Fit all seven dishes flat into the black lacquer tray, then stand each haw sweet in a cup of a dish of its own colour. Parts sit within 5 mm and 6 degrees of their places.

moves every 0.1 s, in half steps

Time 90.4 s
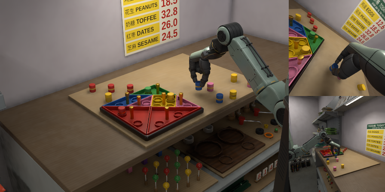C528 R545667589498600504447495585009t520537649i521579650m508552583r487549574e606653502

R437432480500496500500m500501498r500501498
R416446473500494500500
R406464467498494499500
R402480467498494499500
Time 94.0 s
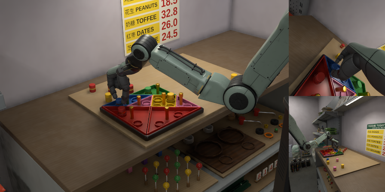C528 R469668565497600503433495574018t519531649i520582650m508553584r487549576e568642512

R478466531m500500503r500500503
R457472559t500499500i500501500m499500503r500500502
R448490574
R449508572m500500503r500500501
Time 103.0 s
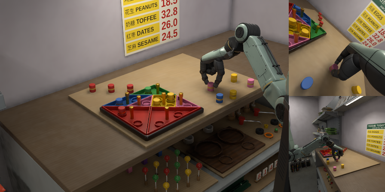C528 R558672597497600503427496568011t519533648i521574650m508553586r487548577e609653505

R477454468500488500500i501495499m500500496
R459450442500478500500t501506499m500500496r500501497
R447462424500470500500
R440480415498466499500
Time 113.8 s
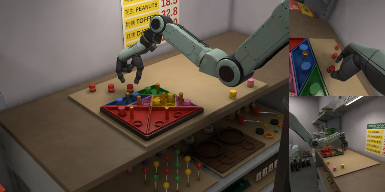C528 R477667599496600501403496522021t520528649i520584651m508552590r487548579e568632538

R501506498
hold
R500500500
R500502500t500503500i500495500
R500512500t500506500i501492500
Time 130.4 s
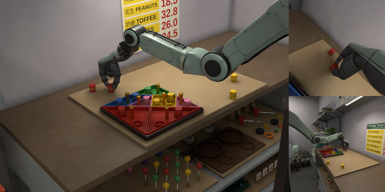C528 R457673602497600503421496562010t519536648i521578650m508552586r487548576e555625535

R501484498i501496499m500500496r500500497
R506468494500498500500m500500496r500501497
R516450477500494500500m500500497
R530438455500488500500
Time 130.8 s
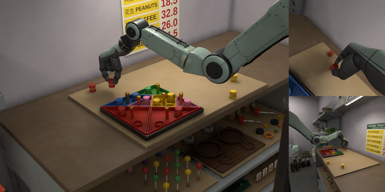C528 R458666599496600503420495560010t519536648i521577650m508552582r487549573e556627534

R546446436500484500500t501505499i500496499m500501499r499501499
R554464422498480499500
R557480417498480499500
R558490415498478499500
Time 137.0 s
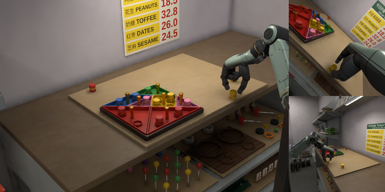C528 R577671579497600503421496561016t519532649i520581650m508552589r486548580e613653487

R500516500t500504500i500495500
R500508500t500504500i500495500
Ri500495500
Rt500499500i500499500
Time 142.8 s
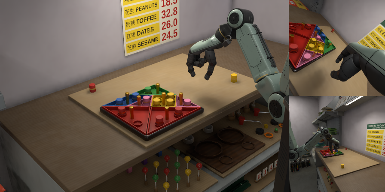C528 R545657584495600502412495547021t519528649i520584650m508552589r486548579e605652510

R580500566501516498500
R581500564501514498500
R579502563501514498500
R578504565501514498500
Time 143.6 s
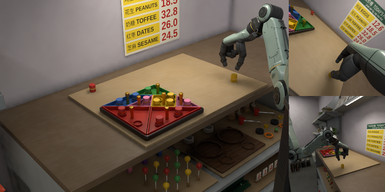C528 R582662614496600503425495566021t519528649i520584650m508552589r486548579e611650522

R535542527501508498500
R511534509
R500520500
hold
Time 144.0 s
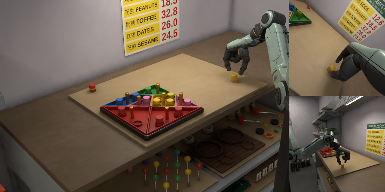C528 R586668616497600503427495568021t519528649i520584650m508552589r486548579e612650521

hold
hold
R500514500t500504500i500495500
R498524499t500505500i501494500
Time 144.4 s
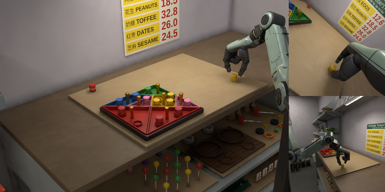C528 R586670616497600503427495568018t519530649i520582650m508552589r486548579e612650520

R498522499t500505500i501493500
R500516500t500504500i501494500
Rt500504500i501494500
R500502500t500500499i500498500
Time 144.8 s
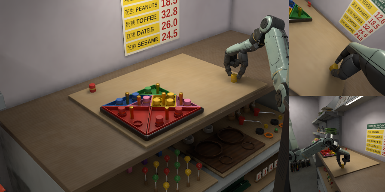C528 R585672616497600504427495568011t520534649i521576651m508552589r486548579e612651519

Rt500504499i500495498m500500499r500500499
Ri500494498m500499496r500500497
Rt501506499r500500496
Ri501495499m500500496r500500496
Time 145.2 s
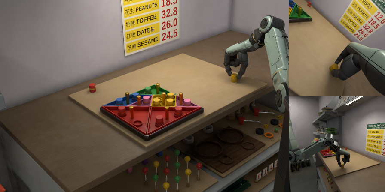C528 R585672616497600504427495568011t519534649i521575650m508552586r486548576e612651519

R500498500m500500496r500500497
R497486498m500500496r500501497
R490470494500496500500
R466456483500486500500m500501498r500501498
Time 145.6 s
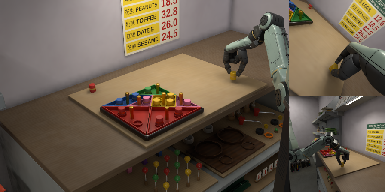C528 R584669616497600504426495567010t520534649i521575650m508552582r486549573e612650520

R442452469500478500500
R422462460500472500500
R411476454497468501500
R406486451497464501500
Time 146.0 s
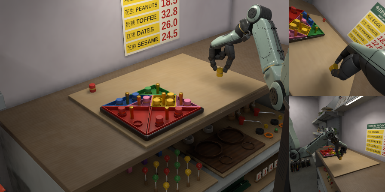C528 R566661606497600502412496548011t520534649i521575650m508553581r486549571e608650522

R406494451499464502500
R408498452499466502500
R408500452499466502500
R407500449499466502500
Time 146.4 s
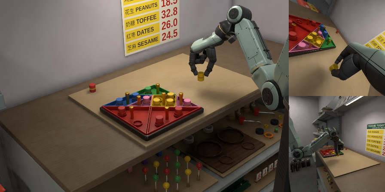C528 R545660595496600501403496523011t520534649i521575650m508553581r486549571e603649523

R407500449499464502500
R406500451499464502500
R406500451499466502500
R406500451499466502500
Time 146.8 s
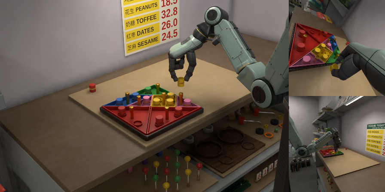C528 R524660584496600500400496496011t520534649i521575650m508553581r486549571e595647525

R408502452499466502500
R411508454499468502500
R418512458499470502500
R443520470499480502500
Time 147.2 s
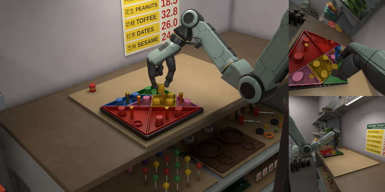C528 R507662575497600499403496475011t520534649i521575650m508553581r486549571e585644528

R474524485501490503500
R493516496
hold
R500500500
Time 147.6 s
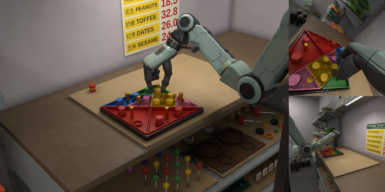C528 R504665573496600499405496471011t520534649i521575650m508553581r486549571e584644527

hold
hold
hold
R503504499
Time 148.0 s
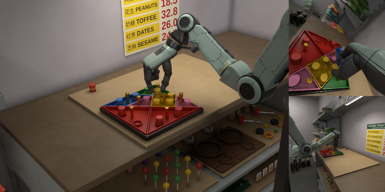C528 R504665573495600499404495471011t520534649i521575650m508553581r486549571e584644527

R504508500
R502512501
R500516500
R500516500
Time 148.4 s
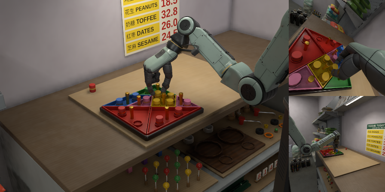C528 R504668573496600499404496471011t520534649i521575650m508553581r486549571e585644527

R500514500t501504499i500496499
R500508500t500501500i500499500
R500504500t500499500i500501500
hold
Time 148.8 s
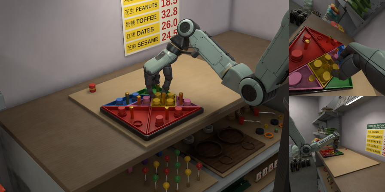C528 R504670573496600499404495471013t520533649i521576650m508553581r486549571e585645526

Rt500499500i500501500
Rt500499500i500501500
Rt500497500i500503500
Rt500496500
Rt500498500i499504500m500500503r500499503
R500498500t500501500i499502500m500501504r500499505
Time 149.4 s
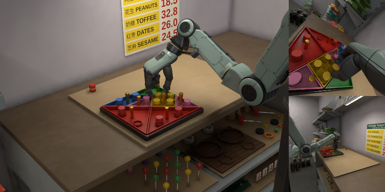C528 R504670573496600499404495471018t519529649i521580650m508553581r486549572e585645526

R500486500t500499500i499504500m500501504r500499506
R496474502500502500500m500500503r500500505
R471470514500510500500m499500503
R444474526498520499500
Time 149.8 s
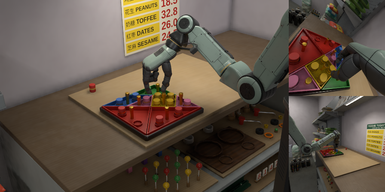C528 R503666574495600499404495472021t519529649i520583650m508553586r486548579e583643528

R424482533498528499500m500500502
R414490538500532500500m500500502
R408494540502534501500
R408496540502536501500m500499502
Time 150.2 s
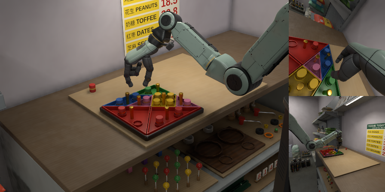C528 R483663583496600499400496497021t519528649i520584651m508553588r486549579e572637533

R410498541502536501500
R410500541503534502500
R408500540503534502500
R411502539502534504500
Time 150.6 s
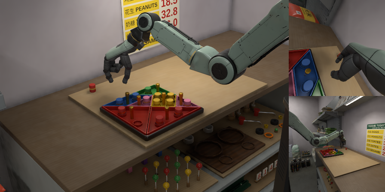C528 R463662592497600500403497523021t519528649i520584651m508552590r486549579e559628537

R416502537502532504500
R423502534503530502500
R432504530503528502500
R444508526502522501500
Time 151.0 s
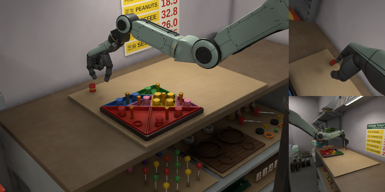C528 R446663600497600501411496545021t519528649i520584651m508552590r486549579e547615540

R450508522502518501500
R462512518503514502500
R481522510503508502500
R494522503502504501500
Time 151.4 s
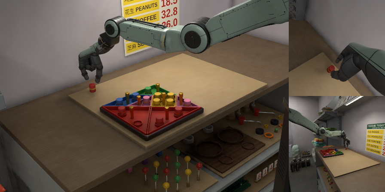C528 R438666604497600502416496553021t519528649i520584651m508552590r486549579e539603543

hold
hold
hold
R500514500t500504500i500495500
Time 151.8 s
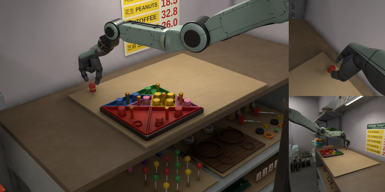C528 R437667604496600502416496554021t519528649i520584651m508552590r486549579e539603543

R500526500t500505500i500493500
R500522500t500505500i501493500
R500514500t500504500i501493500
Rt500504500i501493500
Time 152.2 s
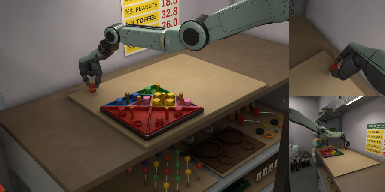C528 R437672604496600502416496554012t519534649i521576651m508552590r486549579e538601543

Rt500501500i500497499
Rt501505499i501494498m500500497r500500498
R500502500m500499496r500500496
Rt501507498i501493498
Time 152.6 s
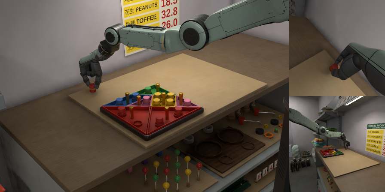C528 R437672604496600503416496554011t519534649i521575650m508552587r486549577e538601543

Rm500500496r500500497
R500498500m500500496r500500497
R501484498
R502468497m500501497r500501498
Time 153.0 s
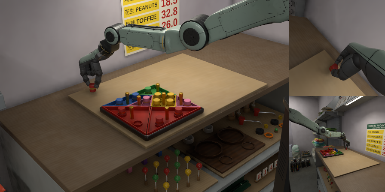C528 R437671604496600503416496554010t519534649i521574650m508552583r486549573e538602543

R510458487
R516456477
R520456472
R523458467
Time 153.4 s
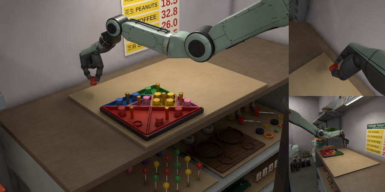C528 R440661600496600503416495554011t519534649i521574650m508553581r486550572e543611539

R530468455
R537474447
R543480437
R549486427
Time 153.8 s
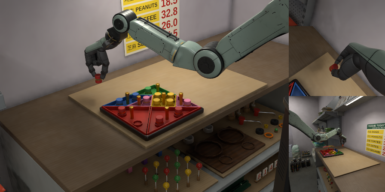C528 R448655588496600503416495554011t519534649i521574650m508553581r486550572e549623531

R556492419
R558498415
R560502412
R560502412
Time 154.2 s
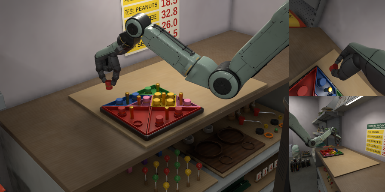C528 R460654570495600503416494554011t519534649i521574650m508553581r486550572e560635520

R560502412
R561502410
R561502410
R560504412
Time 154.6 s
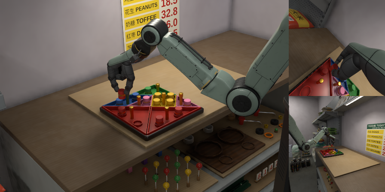C528 R472654552495600503416494554011t519534649i521574650m508553581r486550572e572644509

R558516415
R553534424
R541546440
R521546468
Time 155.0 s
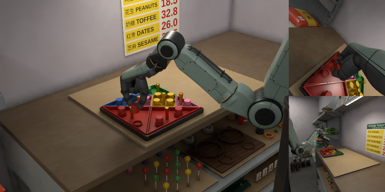C528 R485660533496600503416495554011t519534649i521574650m508553581r486550572e586650500

R506536490
R501518498
R500504500
hold
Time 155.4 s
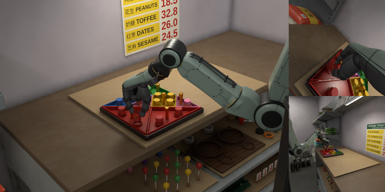C528 R486665532496600503416496554011t519534649i521574650m508553581r486550572e589651499

hold
R500504500
R500508500
R501512498
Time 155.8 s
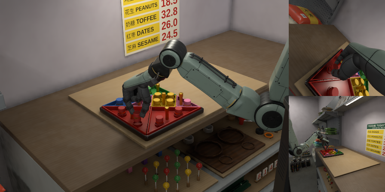C528 R486666532496600503416496554011t519534649i521574650m508553581r486550572e589651499

R501516498
R500516500
R500512500t501505499i500496499m500500499r500500499
R500508500t500502500i500499500m500500499
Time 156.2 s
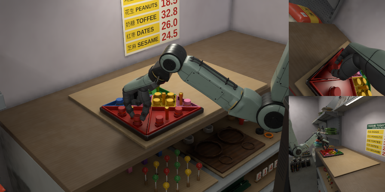C528 R486669532496600503416496554011t519534649i521574650m508553581r486550572e591651499

R500506500t500499500i500501500m500500501r500500501
Rm500500501r500500501
Rt500499500
Rt500499500i500501500
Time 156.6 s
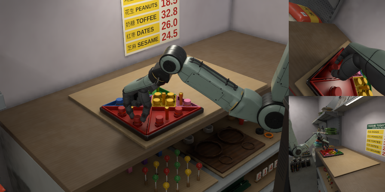C528 R486670532496600503416496554013t519532649i521576650m508553581r486550572e591651499

Rt500497500i499503500
Rt500496500i499504500
Rt500498500i499505500m500500502r500500502
Rr500499504
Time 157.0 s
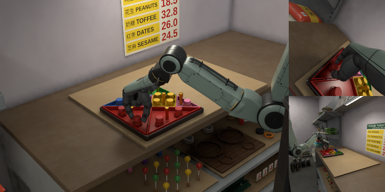C528 R486670532496600503416496554018t519529649i520579650m508553581r486550572e591651499

R500496500t501502500m500501504r500499505
R500482500m500500503r500499504
R500464500t501500500i500502500m500500503r500500503
R500440500t500495500i500505500m500500503
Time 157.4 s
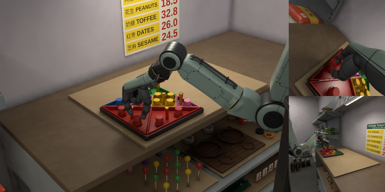C528 R486666532496600503416495554018t520530649i520582650m508553586r486548578e589651499

R494420494t500492500i500508500
R482416478t500493500m499500502
R466426460t500496500
R449446443m500499501
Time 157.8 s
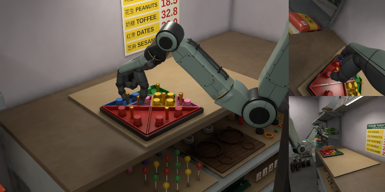C528 R482649527496600503416495554030t520523649i520590651m508553589r486549579e577647500

R442468432
R438482428
R438490428
R438494430
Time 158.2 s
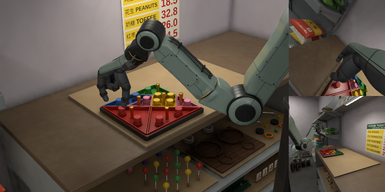C528 R470644514497600503416496554030t520522649i520590651m508552589r486549579e565642495

R446496437
R461498455
R478500474
R493500489
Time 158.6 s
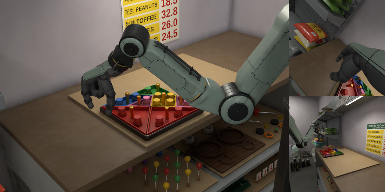C528 R459643501497600503416496554030t520522649i520590651m508552589r486549579e558638491

hold
hold
R499500502
hold
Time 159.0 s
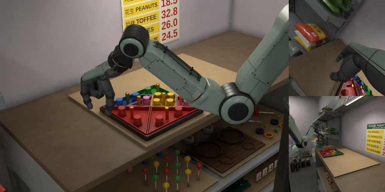C528 R459643501496600503416496554030t520522649i520590651m508552589r486549579e558638491

hold
hold
hold
hold
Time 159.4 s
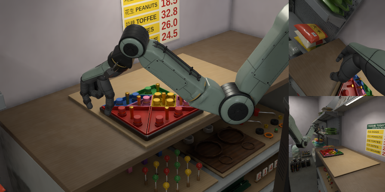C528 R459643501496600503416496554030t520522649i520590651m508552589r486549579e558638491

hold
hold
hold
hold
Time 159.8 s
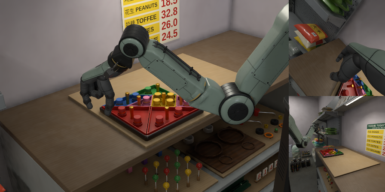C528 R459643501496600503416496554030t520522649i520590651m508552589r486549579e558638491

done
